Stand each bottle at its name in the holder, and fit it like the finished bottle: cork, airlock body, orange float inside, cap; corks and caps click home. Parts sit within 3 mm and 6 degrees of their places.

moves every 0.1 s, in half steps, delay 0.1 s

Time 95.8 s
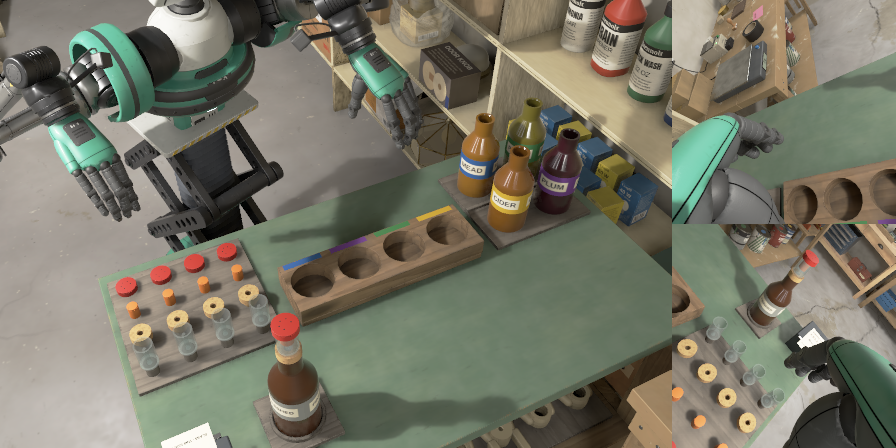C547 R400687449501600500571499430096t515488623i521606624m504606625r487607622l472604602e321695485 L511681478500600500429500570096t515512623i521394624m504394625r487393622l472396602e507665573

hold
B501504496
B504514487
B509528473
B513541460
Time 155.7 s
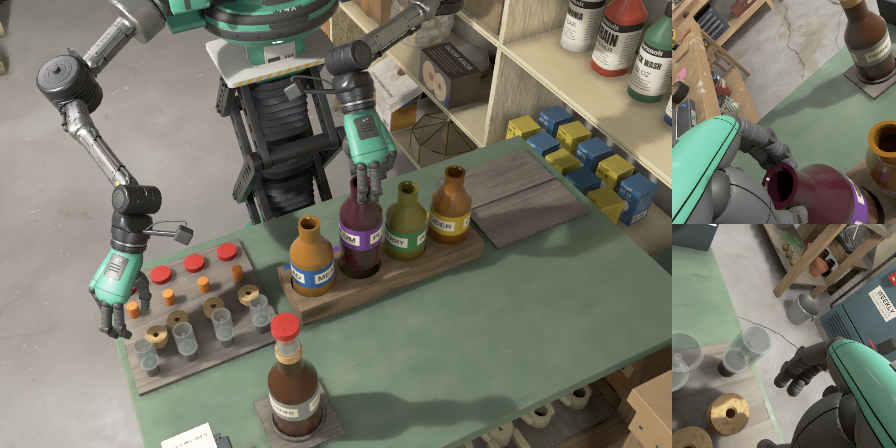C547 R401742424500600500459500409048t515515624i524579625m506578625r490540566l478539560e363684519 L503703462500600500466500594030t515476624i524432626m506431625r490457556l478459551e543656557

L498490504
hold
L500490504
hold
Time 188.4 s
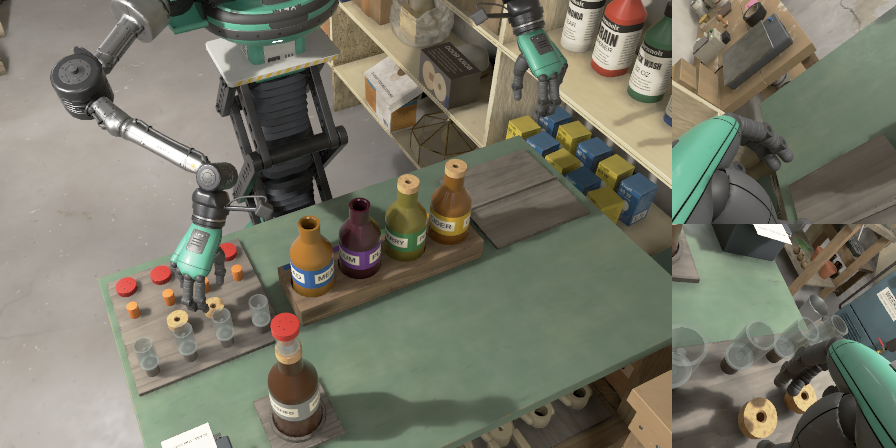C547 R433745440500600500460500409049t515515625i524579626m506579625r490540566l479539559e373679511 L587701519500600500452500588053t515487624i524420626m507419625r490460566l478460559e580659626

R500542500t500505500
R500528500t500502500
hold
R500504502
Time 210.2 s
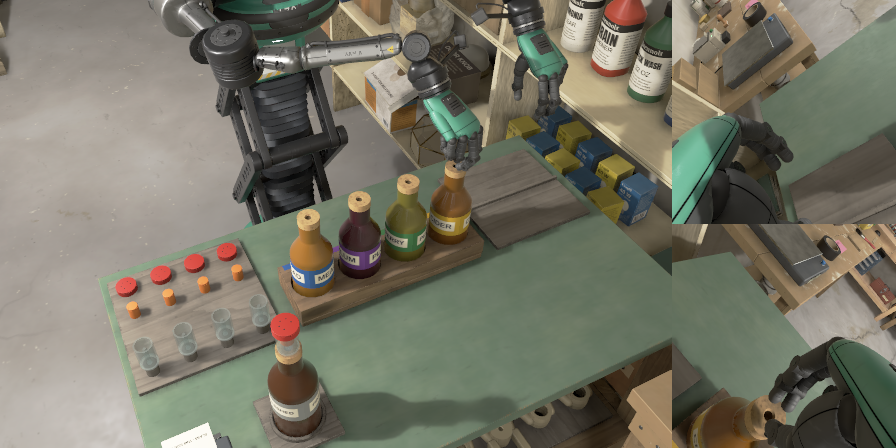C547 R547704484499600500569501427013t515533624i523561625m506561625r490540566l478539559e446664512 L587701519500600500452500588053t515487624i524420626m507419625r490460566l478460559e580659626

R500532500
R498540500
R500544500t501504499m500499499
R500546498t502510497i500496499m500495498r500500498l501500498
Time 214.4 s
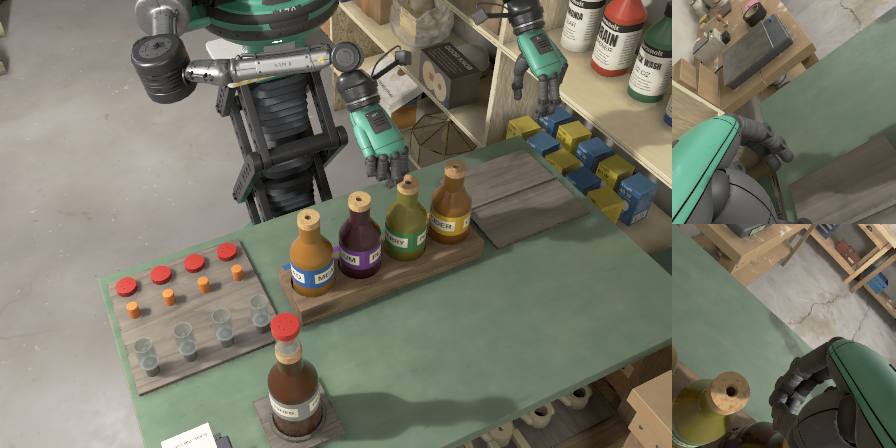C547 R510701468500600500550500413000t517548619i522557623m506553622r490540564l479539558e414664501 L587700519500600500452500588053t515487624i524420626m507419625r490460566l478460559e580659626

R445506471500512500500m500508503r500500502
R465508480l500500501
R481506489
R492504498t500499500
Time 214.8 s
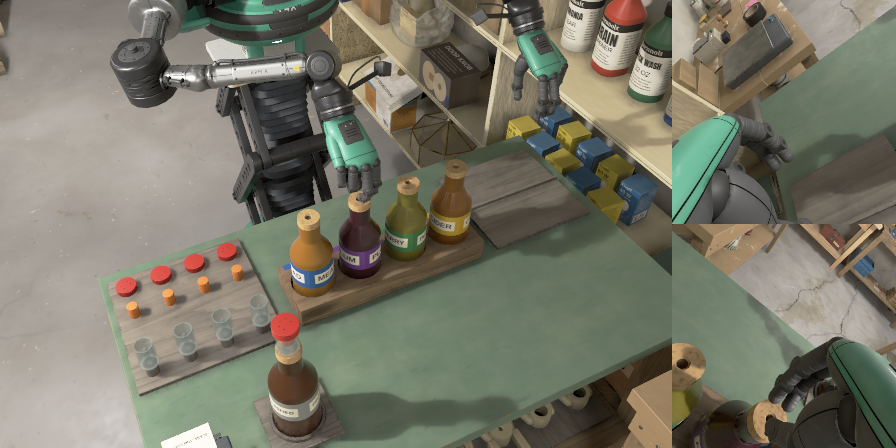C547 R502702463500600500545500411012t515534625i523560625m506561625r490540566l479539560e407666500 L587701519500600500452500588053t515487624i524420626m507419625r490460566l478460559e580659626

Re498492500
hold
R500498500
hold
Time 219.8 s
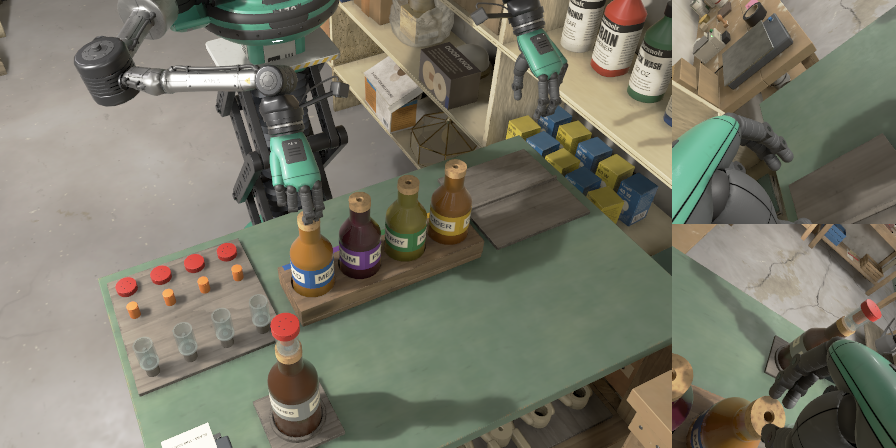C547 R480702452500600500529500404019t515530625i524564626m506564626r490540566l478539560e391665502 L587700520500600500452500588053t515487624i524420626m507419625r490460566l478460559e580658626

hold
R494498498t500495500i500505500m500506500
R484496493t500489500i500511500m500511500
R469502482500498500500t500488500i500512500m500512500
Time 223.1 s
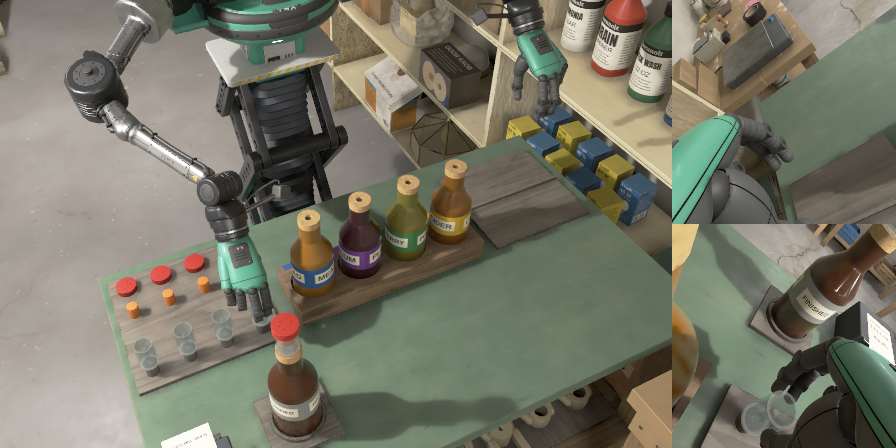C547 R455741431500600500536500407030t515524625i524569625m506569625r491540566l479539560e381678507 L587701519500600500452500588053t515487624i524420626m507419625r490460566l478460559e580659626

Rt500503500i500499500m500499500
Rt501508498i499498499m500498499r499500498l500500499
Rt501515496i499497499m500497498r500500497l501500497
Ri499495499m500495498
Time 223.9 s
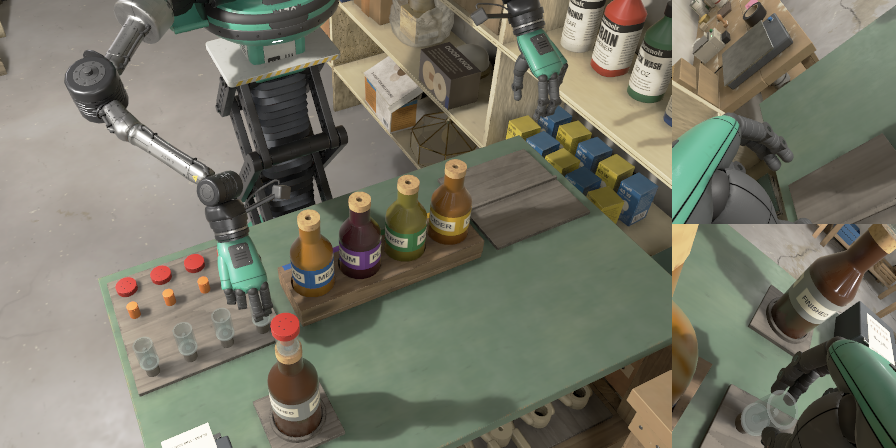C547 R456741431500600500536500407027t515526624i524569626m506568625r491540560l479539554e381678507 L587701519500600500452500588053t515487624i524420626m507419625r490460566l478460559e580659626

hold
Rr500500497l500500498
R500496500
R500490500r499501498l500501498
R500480500e498486498
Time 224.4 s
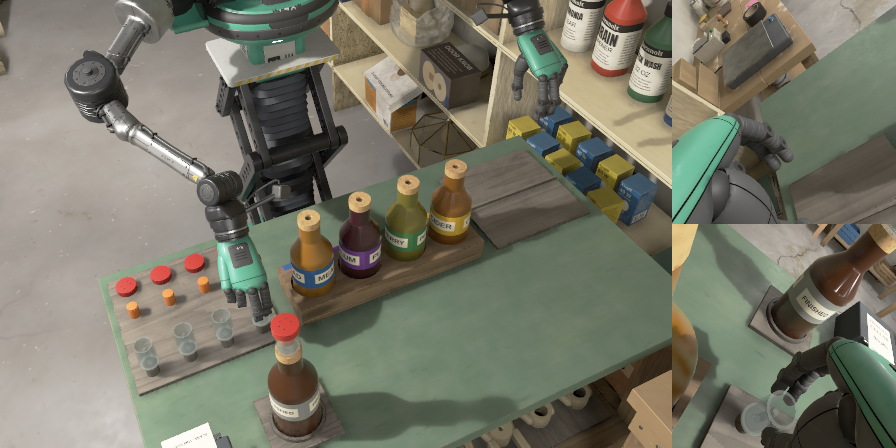C547 R455741431500600500536500407027t515526624i524569626m506568625r491540558l479539553e381678507 L587701519500600500452500588053t515487624i524420626m507419625r490460566l478460559e580659626

R500468500
R506454498500498500500r500502499l500501499
R518440497500496500500
R536430498500494500500
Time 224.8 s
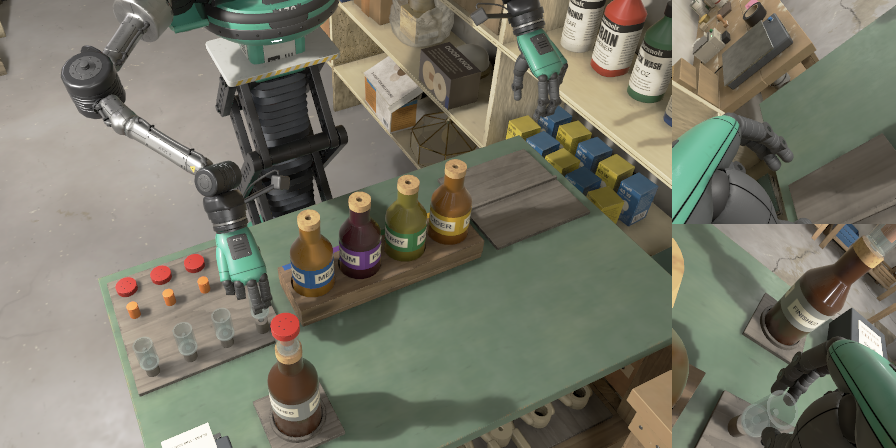C547 R456734431500600500536500407027t515526624i524568626m506568625r490541557l478541551e381675507 L587701519500600500452500588053t515487624i524420626m507419625r490460566l478460559e580658626

R556424499500492500500
R572422504502490500500
R581424512500488500500
R585428521500490500500e555470485
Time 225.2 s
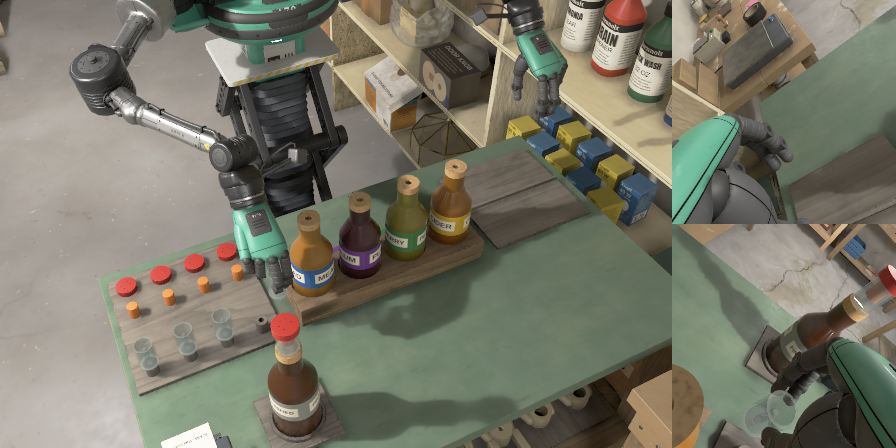C547 R470717432500600500543501410027t515526624i524568626m506568625r490542556l478541551e390671503 L587701519500600500452500588053t515487624i524420626m507419625r490460566l478460559e580658626

R587432529500490500500
R588436537500490500500
R590442543500490500500
R592446547500490500500
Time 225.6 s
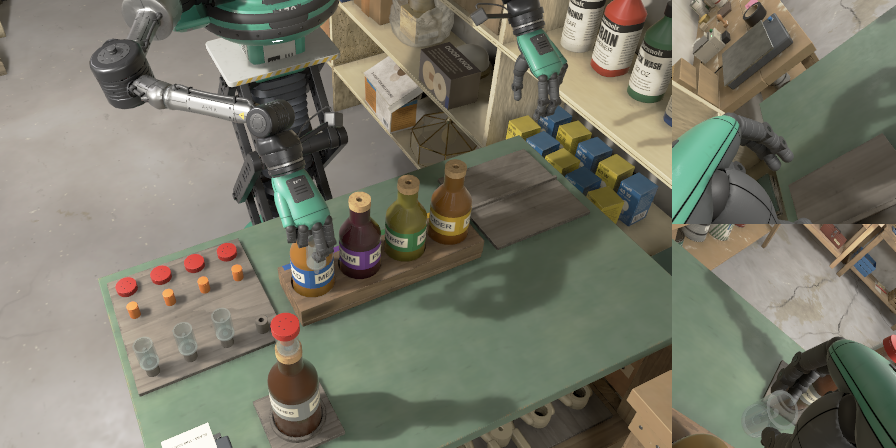C547 R487705438499600500549501413027t515526624i524568626m506568625r490542556l478541551e401665501 L587701519500600500452500588053t515487624i524420626m507419625r490460566l478460559e580658626

R592448549500490500500
R591454555500490500500e566472501
R589456557500492498500
R589460559500492498500
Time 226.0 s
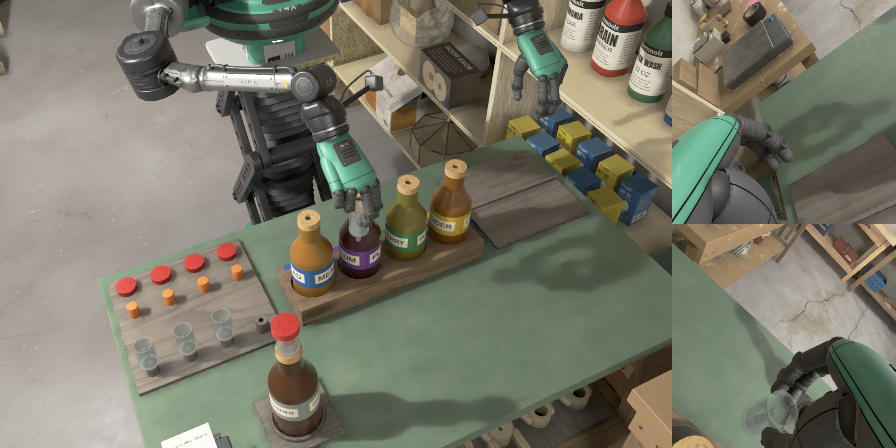C547 R506695448499600501555501416027t515526624i524568626m506568625r490542556l478541551e414661501 L587701519500600500452500588053t515487624i524420626m507419625r490460566l478460559e580659626

R589462561500490500500
R589466565498490500500
R588472569498490500500
R586476571500490498500e569480524
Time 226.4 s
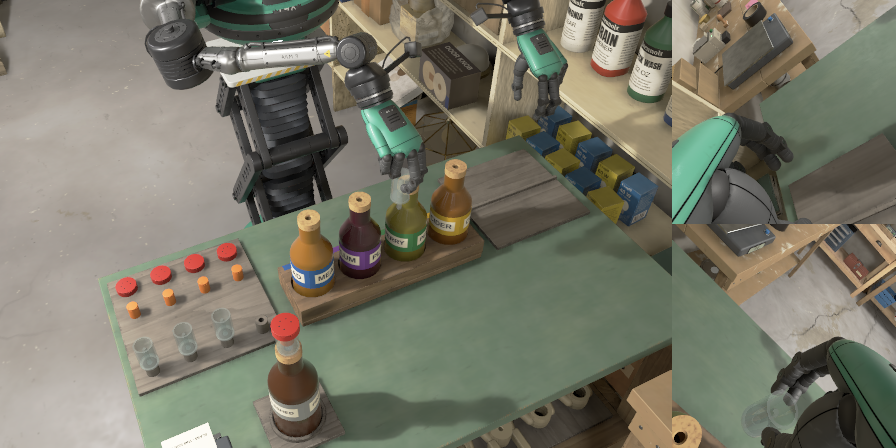C547 R524689461499600500560500420027t515526624i524568626m506568625r490542556l478541551e428657504 L587701519500600500452500588053t515487624i524420626m507419625r490460566l478460559e580659626

R584480573500488498500e567480528
R580486572500488500500e566484532
R574490572500490500500e562490533
R559498561500492500500e547492529
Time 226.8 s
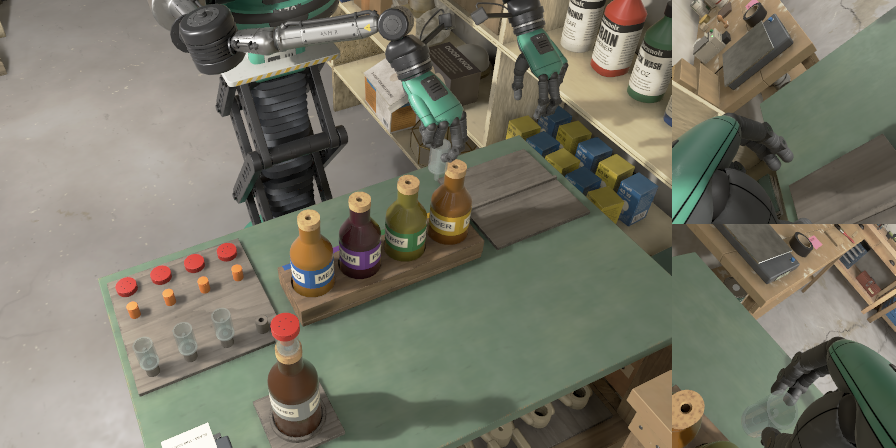C547 R540686475499600500566501425027t515526624i524568626m506568625r490542556l478541551e442654510 L587701519500600500452500588053t515487624i524420626m507419625r490460566l478460559e580659626

R540496544500494498500e525484519
R521500525500496498500e514486509
Re506492502 Le502500500
hold
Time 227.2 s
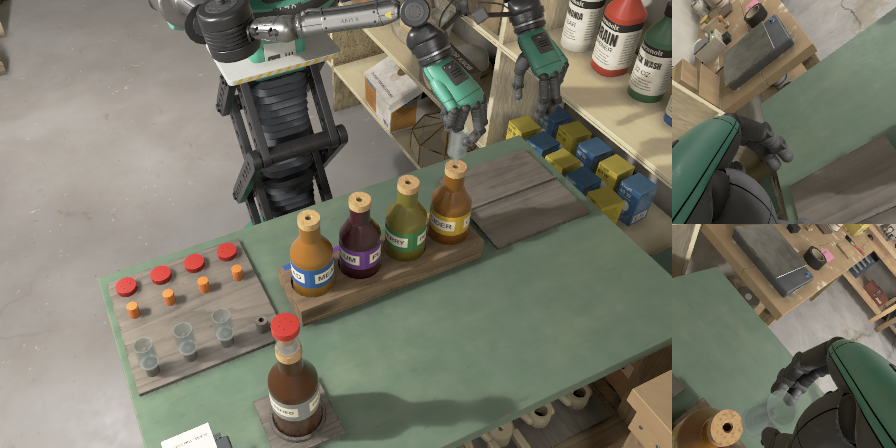C547 R546687481499600500568501427027t515526624i524568626m506568625r490542556l478541551e446652512 L587702520499600500452499588053t515487624i524420626m507419625r490460566l478460559e580659626

hold
hold
hold
hold
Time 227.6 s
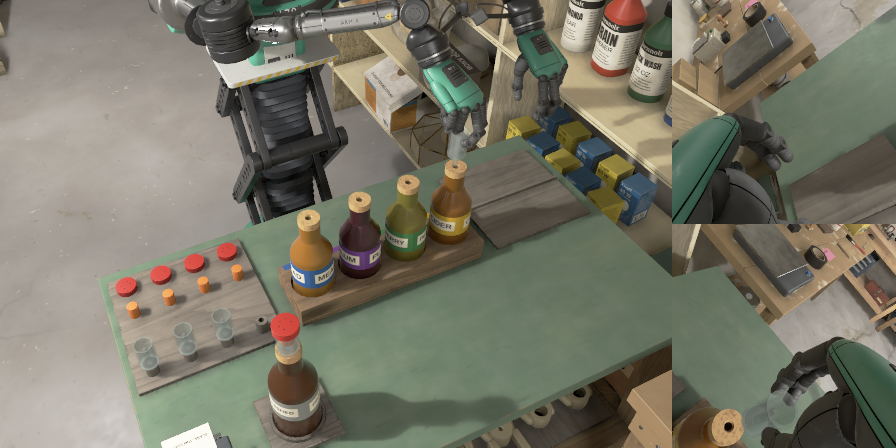C547 R546686481500600500568500427027t515526624i524568626m506568625r490542556l478541551e446652512 L587701519500600500452500588053t515487624i524420626m507419625r490460566l478460559e580658626

R500500502t500512498i500493498r500501499
R502504506e500496500
R501508512500498498500e494498496
R503512516e492498498
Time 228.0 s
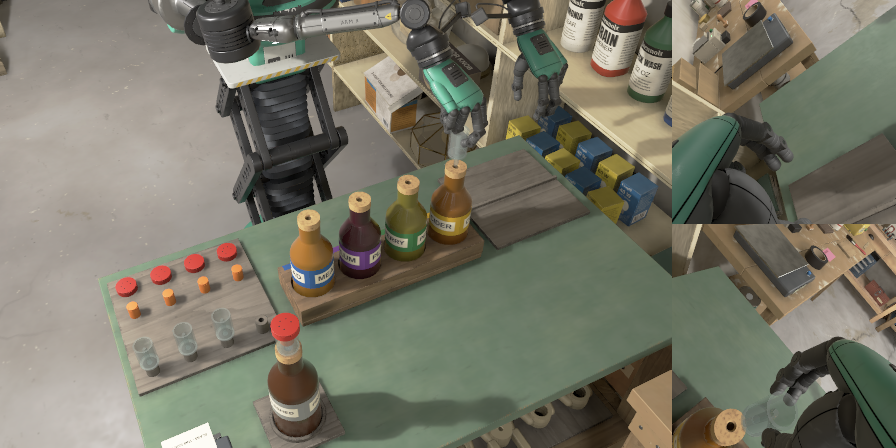C547 R546687482500600500569500427027t514525624i524567625m507567625r490543556l478541551e445651512 L587701519500600500452500588053t515487624i524420626m507419625r490460566l478460559e580658626

R501516516498500496500e492508494 Le502498500
R501518512e494504496
R500532506e494514496
R502520500e498508498
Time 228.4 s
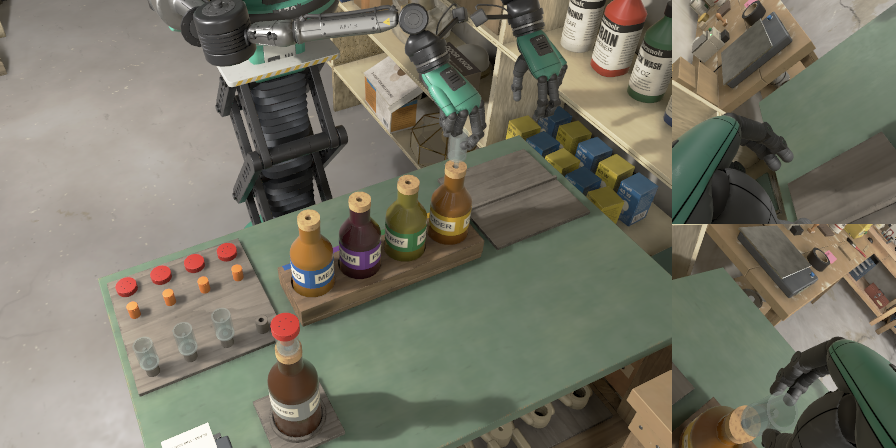C547 R547690485502600499569498427027t514525624i525567625m507567625r490543556l478541551e444652511 L587700519500600500452500588053t515487624i524420626m507419625r490460566l478460559e580657626

R498530500t503513497
R500526500
R500516500
R500510502
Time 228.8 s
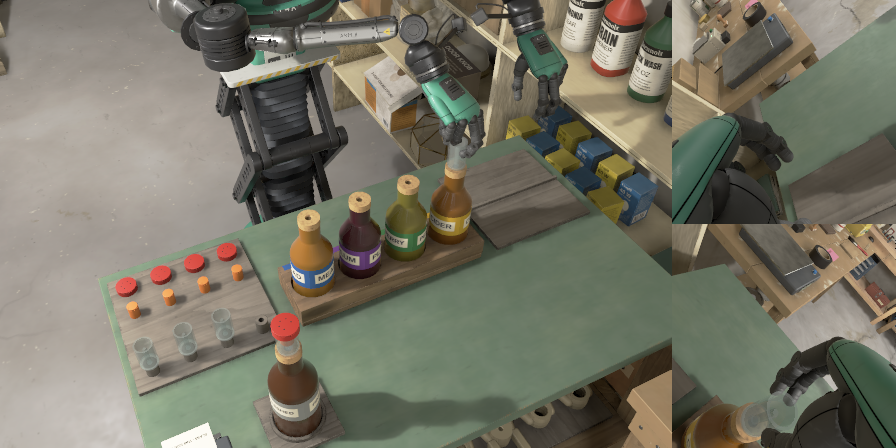C547 R547695484502600500569498427027t515525624i525567625m507567625r490543556l478541551e444655511 L587701519500600500452500588053t515487624i524420626m507419625r490460566l478460559e580658626

hold
hold
hold
Rt501509498i499496499m499495498
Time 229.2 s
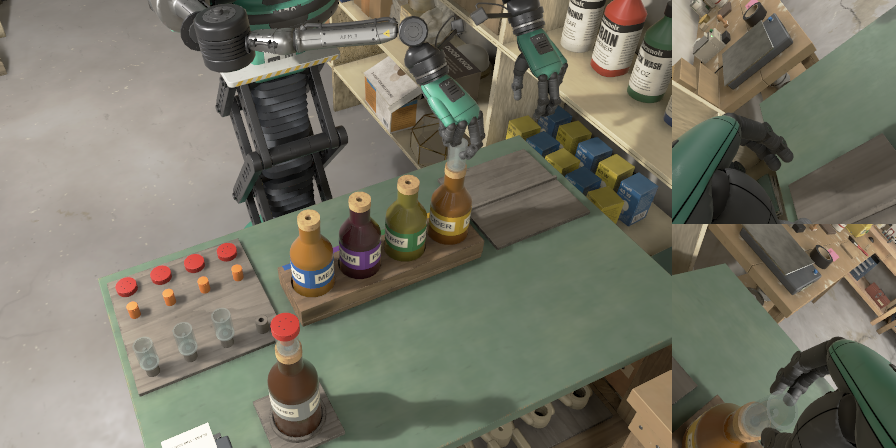C547 R547696485502600500569498427027t515526624i525568625m507567625r490543556l478541551e444655511 L587701519500600500452500588053t515487624i524420626m507419625r490460566l478460559e580658626

Rt500503500i500498500m500498500
Rt500499500i500501500m500501500
Rt500499500i500501500m501502500
Rt500498500i500502500m500502500
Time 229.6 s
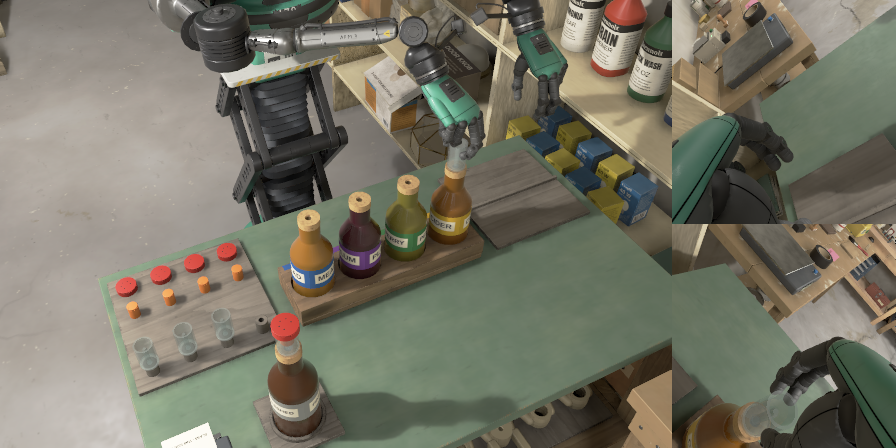C547 R547696485502600500569498427030t515524625i525569625m506569625r490543556l478541551e444655511 L587701519500600500452500588053t515487624i524420626m507419625r490460566l478460559e580658626

Rt500498500i500502500m500502500
Rt500494500i500505500m500506500r500499501l500499501
Rt500494500i499506500m500507500r500499502l501497503
Rm500505500r500498506l500498505
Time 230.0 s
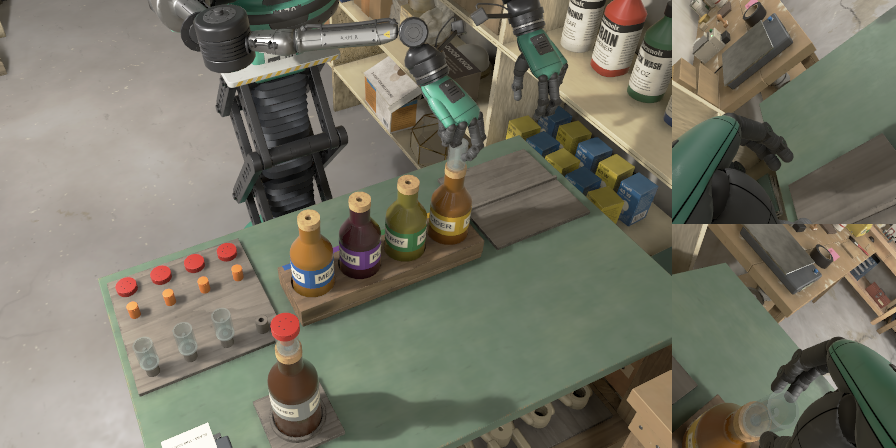C547 R547696485502600500569498427040t515519625i525574625m507574625r490542557l478540552e443656511 L587701519500600500452500588053t515487624i524420626m507419625r490460566l478460559e580658626

Rr500499504
Rl500500503
Rr500498503l500501503
Rr500498503
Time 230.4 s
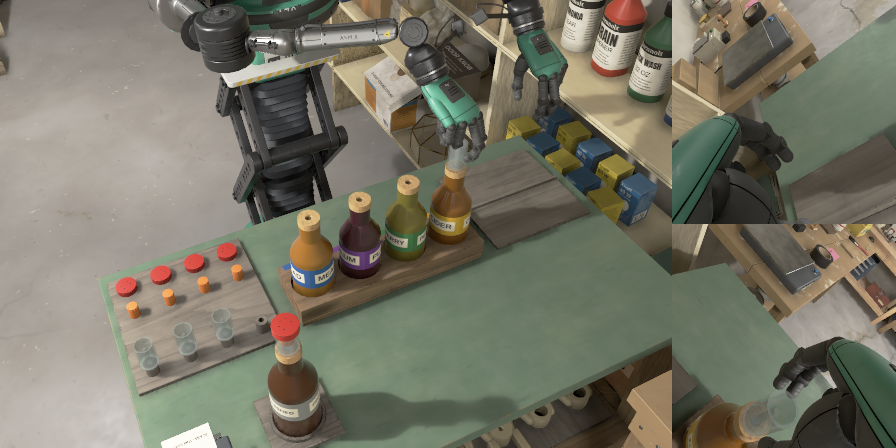C547 R547696485502600500569498427044t515517625i524576625m507576626r490541561l478539556e443656511 L587701519500600500452500588053t515487624i524420626m507419625r490460566l478460559e580658626

Rr500499503l501500502
Rr500500502
Rl501500501
Rr500501501l500500501
Rr500501501
R500496500
R500488500
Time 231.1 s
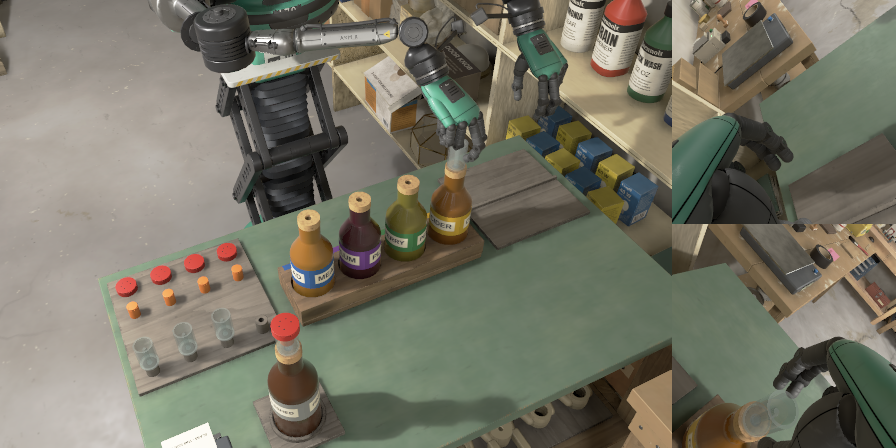C547 R547696484502600500569498427044t515517625i524576625m507576625r490540565l479539559e444656511 L587701519500600500452500588053t515487624i524420626m507419625r490460566l478460559e580658626

R492474494500502500500
R479462485500504500500
R456462470500510500500
R432472454502514500500
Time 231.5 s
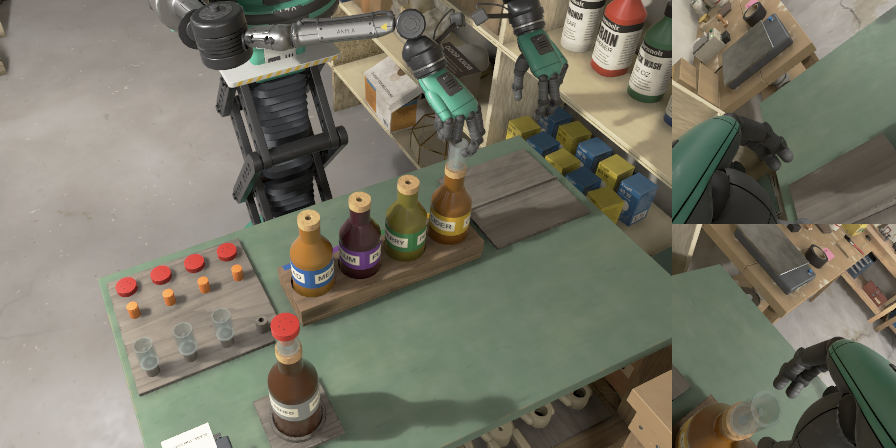C547 R543690482502600499566498425044t515517625i524576625m507576626r490540565l479539559e440653509 L587701519499600500452500588053t515487624i524420626m507419625r490460566l478460559e580658626

R413486443502516500500e428488468
R403496437502516502500e422494468 Le498498500
R399504439500516502500e419498472
R399516441500516502500
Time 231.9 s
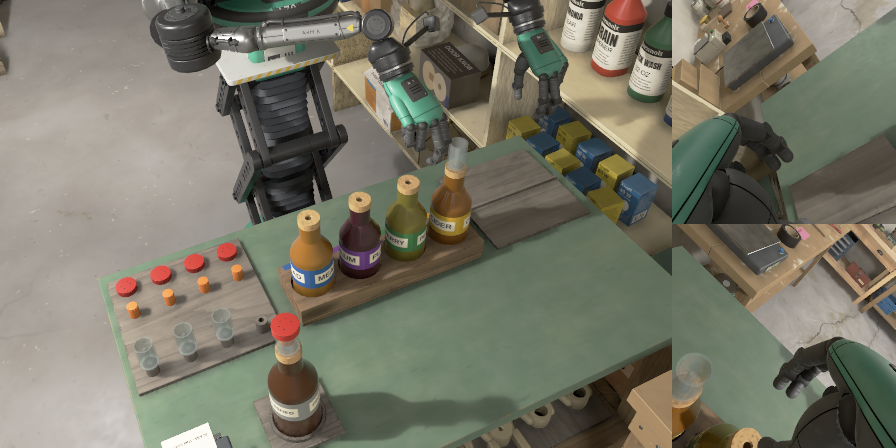C547 R524689470501600500558499418044t515517625i524576625m507576626r490540565l479539559e425652503 L587701519500600500452500588053t515487624i524420626m507419625r490460566l478460559e580658626

R401510443500516500500
R401518443502514502500
R399524445502514502500e422508492
R399526445500514502500
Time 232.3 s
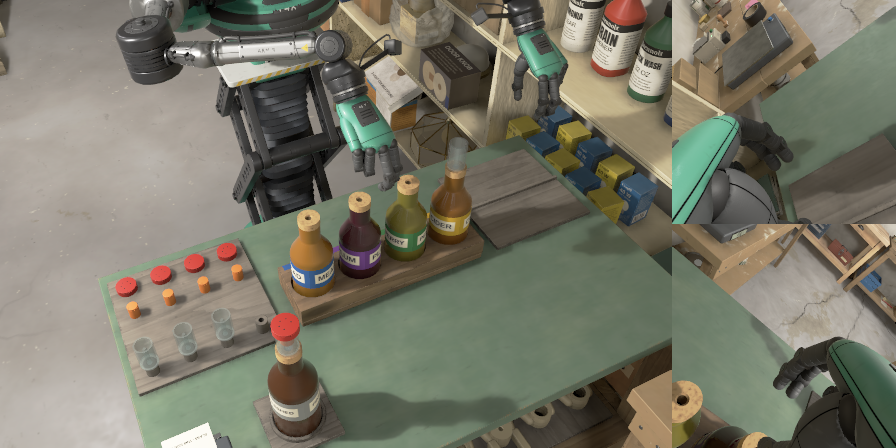C547 R504692459501600500549500413044t515517625i524576625m507576626r490540565l479539559e409655501 L587701519500600500452500588053t515487624i524420626m507419625r490460566l478460559e580658626

R401526447500514500500
R401532447500512502500
R403536447500512502500
R403538447500512502500
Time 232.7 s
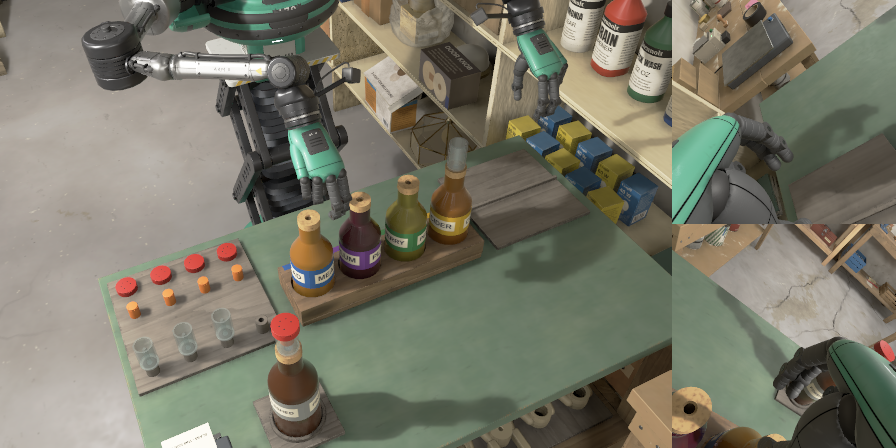C547 R484698449501600500541499409044t515517625i524576625m507576626r490540565l479539559e394658501 L587701519500600500452500588053t515487624i524420626m507419625r490460566l478460559e580658626

R403542449500514500500e437512513
R405544449500514500500
R406550451500514502500
R408552451500514502500
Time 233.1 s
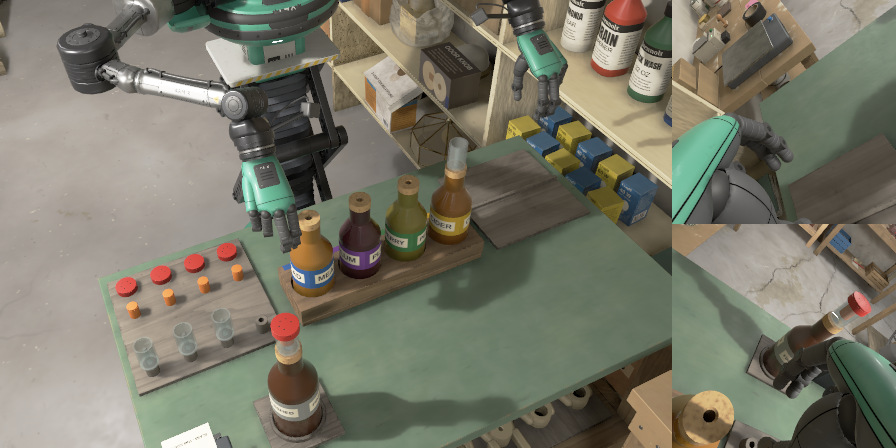C547 R465707439500600500532500405044t515517625i524576625m507576626r490540565l479539559e382661504 L587701519500600500452500588053t515487624i524420626m507419625r490460566l478460559e580658626

R410560451502514500500
R414564453500516500500
R422568456500516502500
R432568460500514502500e488516507
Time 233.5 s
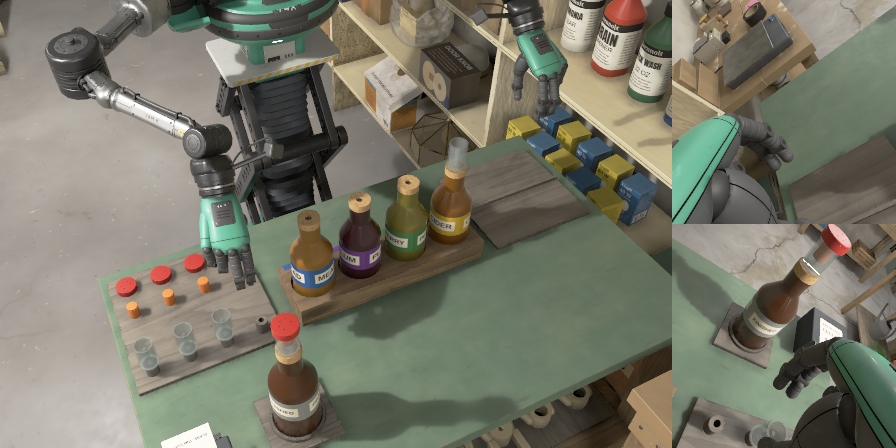C547 R448720429500600500522500402044t515517625i524576625m507576626r490540565l479539559e376666507 L587701519500600500452500588053t515487624i524420626m507419625r490460566l478460559e580658626

R446560469500512500500e494512504
R463542480498510500500
R480524491
R494508496
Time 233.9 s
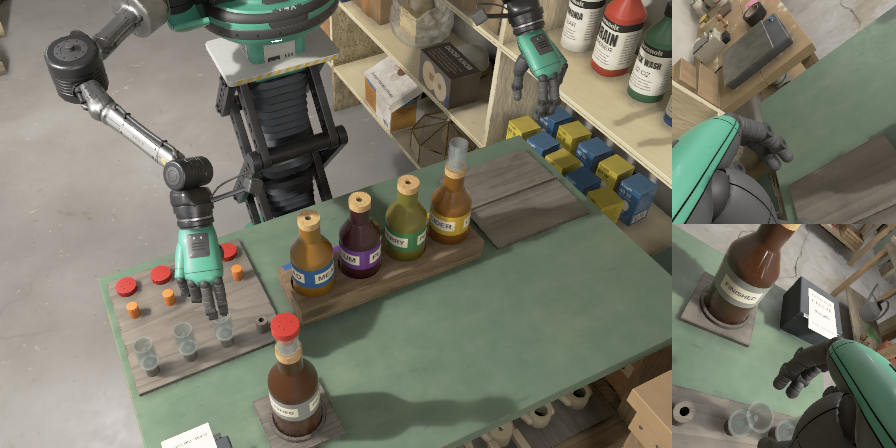C547 R440729425500600500515500401044t515517625i524576625m507576626r490540565l479539559e375668508 L587701519500600500452500588053t515487624i524420626m507419625r490460566l478460559e580657626

hold
hold
hold
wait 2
R500512500
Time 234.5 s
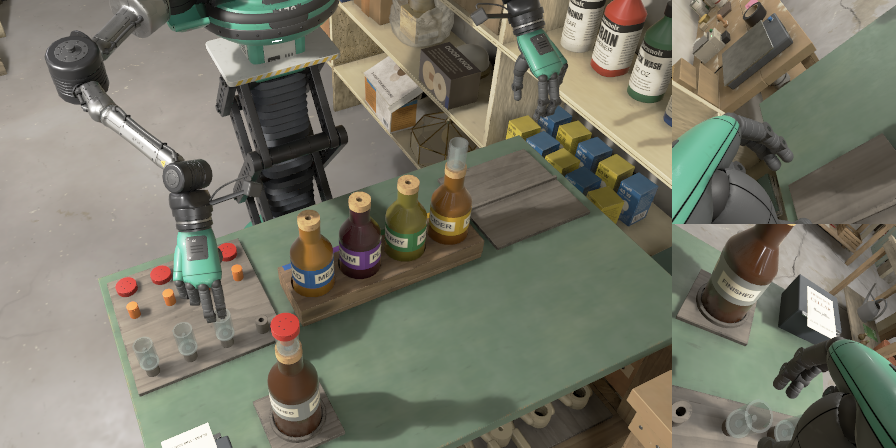C547 R440730424500600500515500401044t515517625i524576625m507576626r490540565l479539559e375668508 L587701519500600500452500588053t515487624i524420626m507419625r490460566l478460559e580657626

R502528498
R502544498
R502548498t500501500m500499500
R498542500t500506499i500497499m500497499
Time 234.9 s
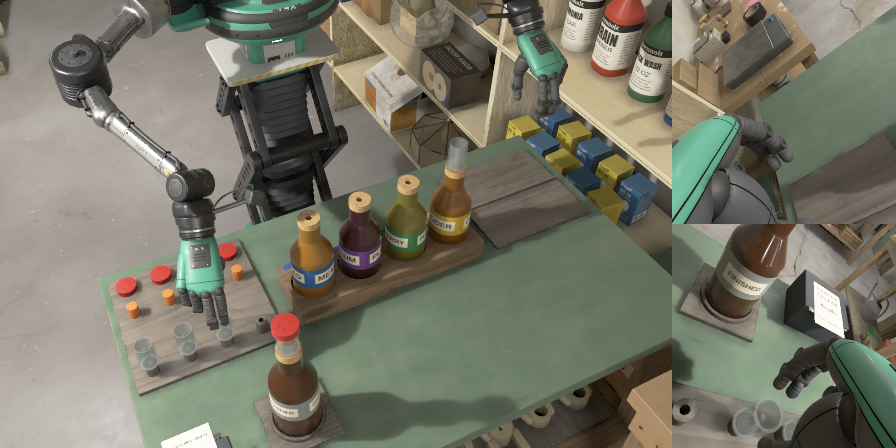C547 R440737424500600500515500401044t515517625i524576625m507576626r490540565l479539559e377671507 L587701519500600500452500588053t515487624i524420626m507419625r490460566l478460559e580657626

R500530500t500502500i500498500m500498500
Rt500505500i500498500m500498500
R500504500t500499500m500500501
hold
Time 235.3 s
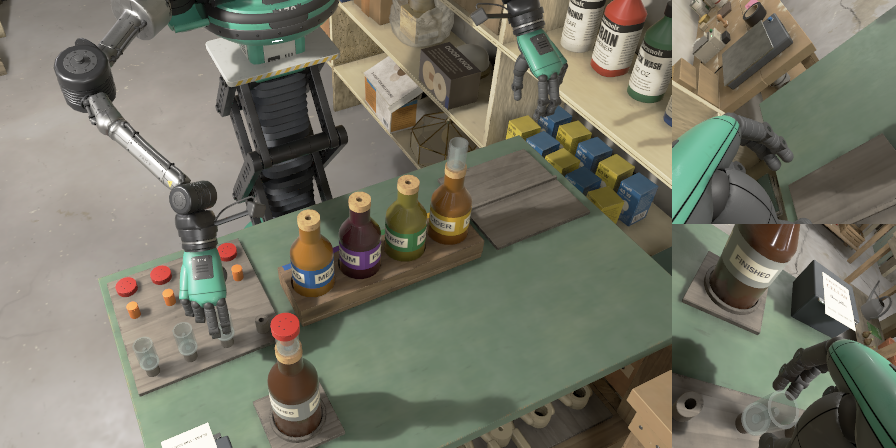C547 R440741424500600500515500401038t515521624i524574625m506574626r490540565l479539559e377672507 L587701519500600500452500588053t515487624i524420626m507419625r490460566l478460559e580657626

Rt500504500i500495500m500495500
Rt500504500m500494499
Rt500504500i500495500m500494499
R500500502t500504500i500495500m500495500
Rt500499500i500495500m500495500
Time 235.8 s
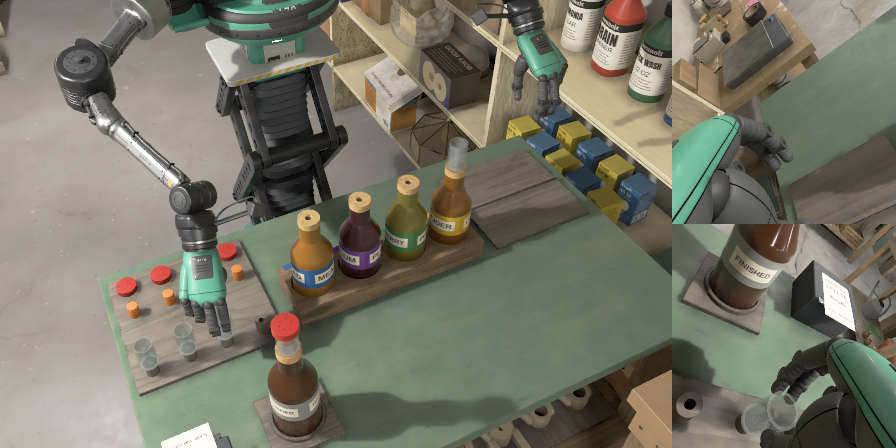C547 R440741424500600500515500401030t515524624i524569625m506568625r490540565l479539559e377672507 L587701519500600500452500588053t515487624i524420626m507419625r490460566l478460559e580657626

Rt500502500i500499500m500499500
Rt501507498i499498499m500499498r500500499l500500499
Rt501514497i499497499m500497498r500500497l501500497
Rt501514497i499495499m500495498
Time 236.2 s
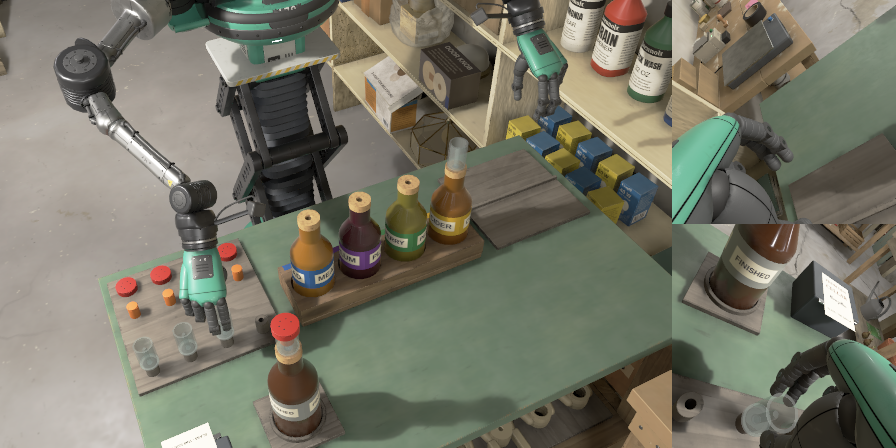C547 R440741424500600500515500401028t515525624i524568625m506567625r490540565l478539559e377672507 L587701519500600500452500588053t515487624i524420626m507419625r490460566l478460559e580657626

Ri499493498m500494498r500500497
Rr500500497l500500498
Rm499493498l500500498
Rr500500497l500500498
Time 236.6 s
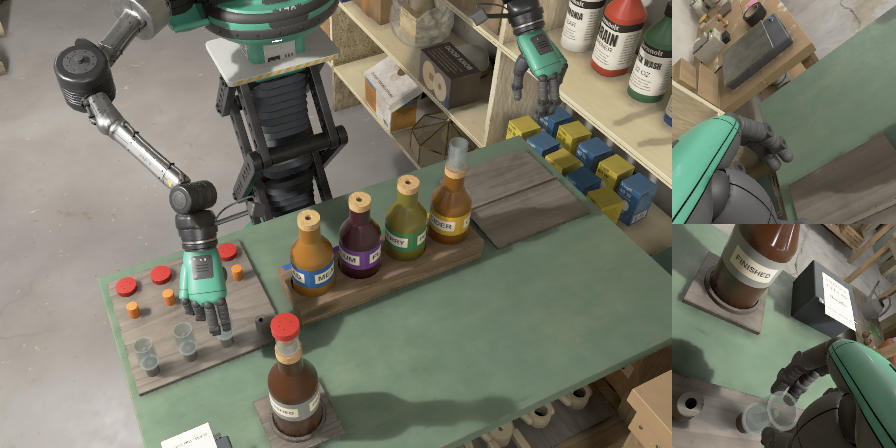C547 R440741424500600500515500401027t515526624i524568625m507567625r491540561l479539556e377672507 L587701519500600500452500588053t515487624i524420626m507419625r490460566l478460559e580657626

R500498500r499500497l501501498
R500494500
R500486500r500501498l500501498
R500472500
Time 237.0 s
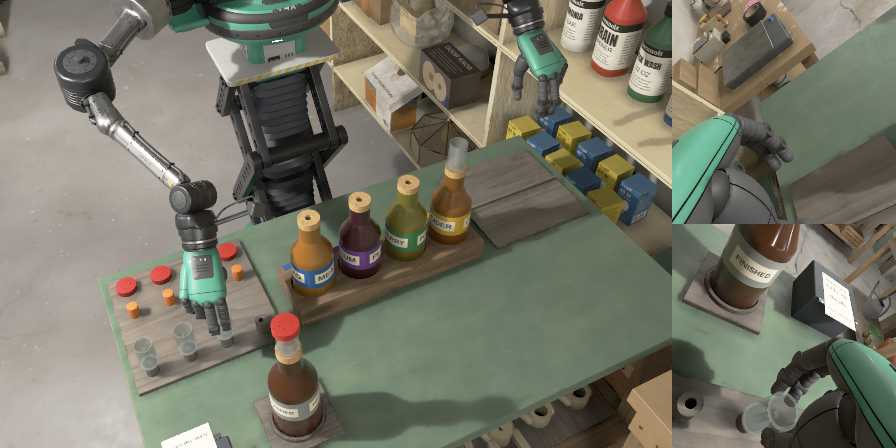C547 R440741424500600500515500401026t515526624i524568625m506567625r490540558l479540553e377672507 L587701519500600500452500588053t515487624i524420626m507419625r490460566l478460559e580657626

R504460500
R516448501500498500500m500495499r499501499l500501499
R534442506502494500500e510476493
R557436511502490500500e523474487
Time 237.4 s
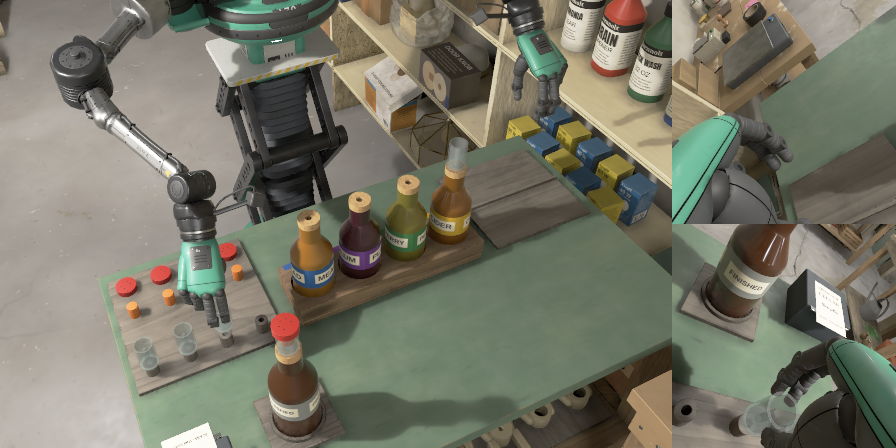C547 R442732424500600500516500401026t515526624i524568625m506567625r490541557l478541552e377669507 L587701519500600500452500588053t515487624i524420626m507419625r490460566l478460559e580657626

R575434518500488500500t500512497r500502499l500500499e533476484
R587432523500486500500
R591432527500486500500
R592436533500486500500
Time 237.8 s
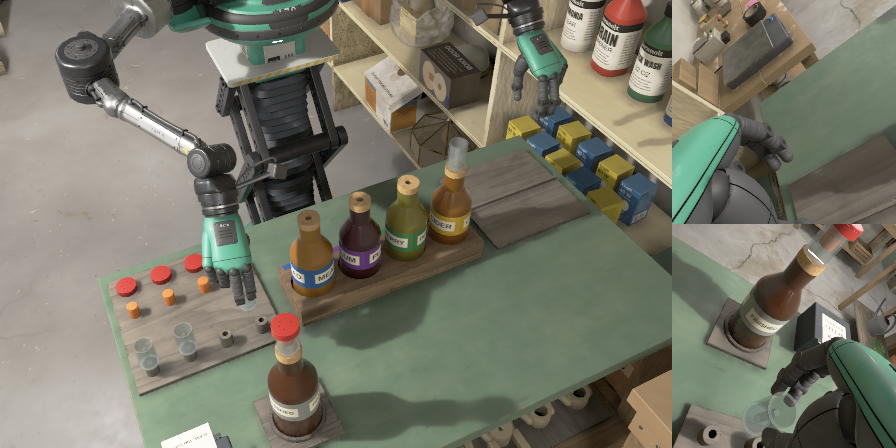C547 R454721427500600500523500403026t515526624i524568625m506567625r490543556l478542551e382666505 L587701519500600500452500588053t515487624i524420626m507419625r490460566l478460559e580658626

R592436535500488500500
R592438539500488500500e555474487
R592440541500488500500e555472491
R592444545500488500500e556474493
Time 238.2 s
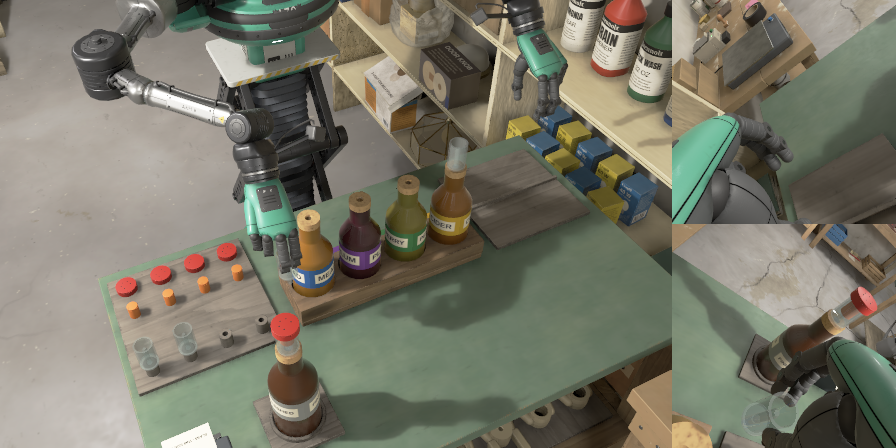C547 R475707435500600500533500406026t515526624i524568625m506567625r490543556l478541551e395660501 L587701519500600500452500588053t515487624i524420626m507419625r490460566l478460559e580658626

R590444547500488500500
R589448551500488500500
R589448555500486498500
R589452559500486498500m500494498
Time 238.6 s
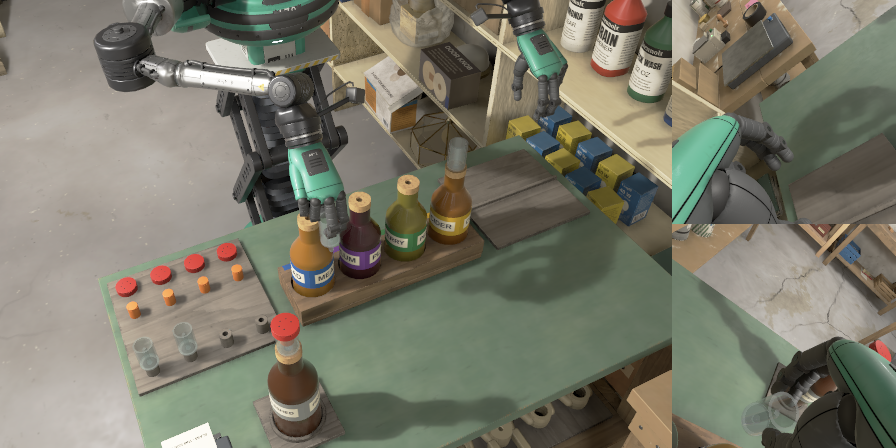C547 R493696444499600500541500409026t514526624i524568625m506567625r490543556l478541551e407656500 L587701519500600500452500588053t515487624i524420626m507419625r490460566l478460559e580658626

R587458563500486500500e560474507
R584462571500486500500
R580468574500486500500
R570478578500484500500
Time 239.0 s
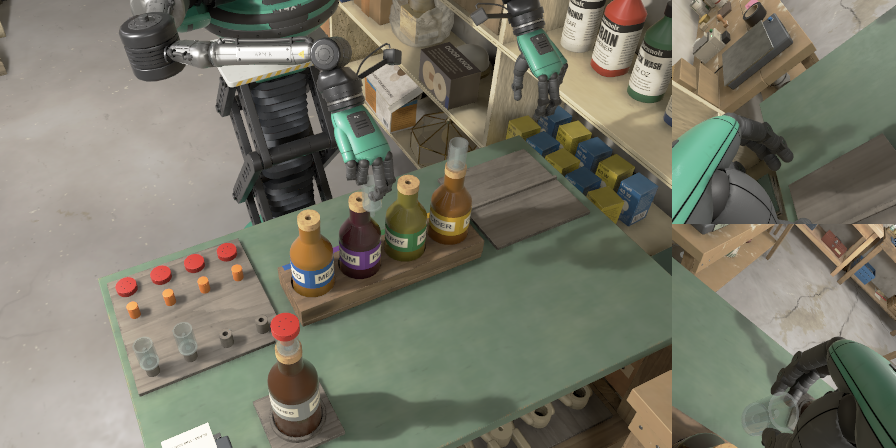C547 R511688457499600500550500413026t515526624i524568625m506567625r490543556l478541551e418652502 L587701519500600500452500588053t515487624i524420626m507419625r490460566l478460559e580657626

R560484573500484498500
R541494558500488498500
R524498539500492500500
R509500519
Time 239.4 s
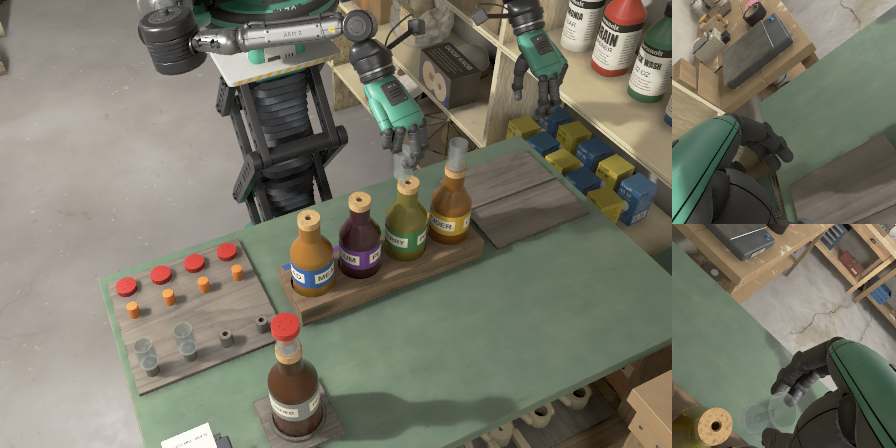C547 R522686470500600500557500418026t515526624i524568625m506567625r490543556l478541551e424651503 L587701519500600500452500588053t515487624i524420626m507419625r490460566l478460559e580658626

hold
hold
R502502502
R504504506
R507508510502500502500
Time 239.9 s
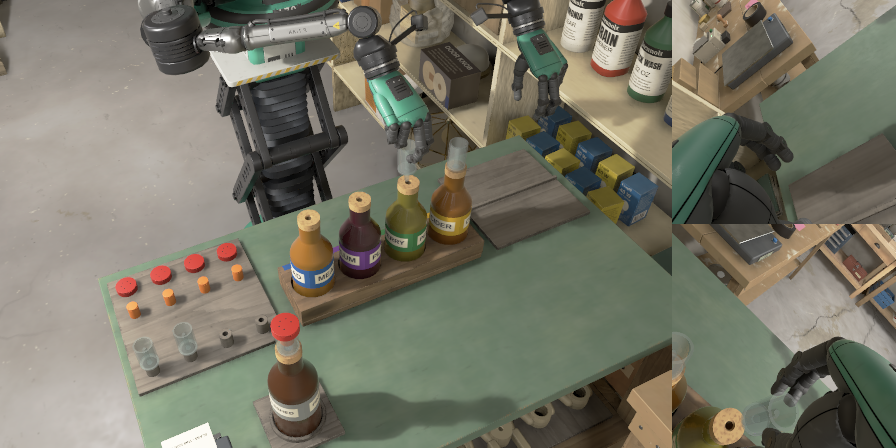C547 R523686472500600500558500419026t515526624i524568625m506567625r490543556l478541551e425651503 L587701519500600500452500588053t515487624i524420626m507419625r490460566l478460559e580658626

R507512512502500504500
R507518512500500506500e510496505
R505520510
R504522506
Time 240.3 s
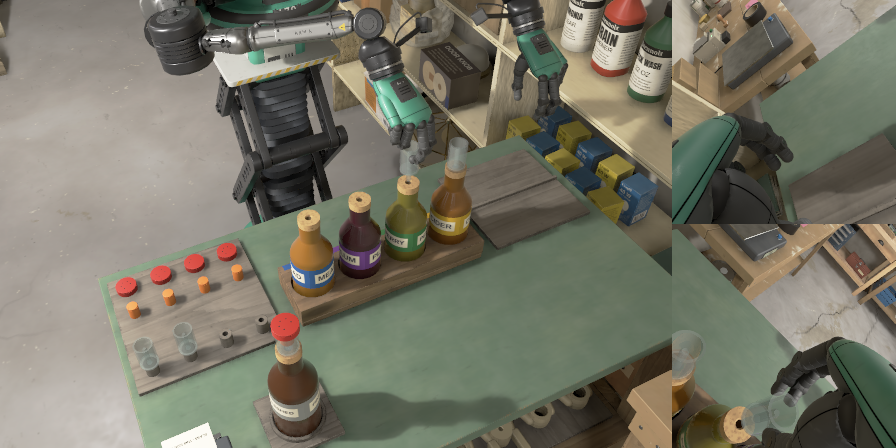C547 R524688474497600501558502419026t515526624i524568625m506567625r490543556l478541551e426652504 L587701519500600500452500588053t515487624i524420626m507419625r490460566l478460559e580658626

R500526504
R498526500
R498524500
R500518500
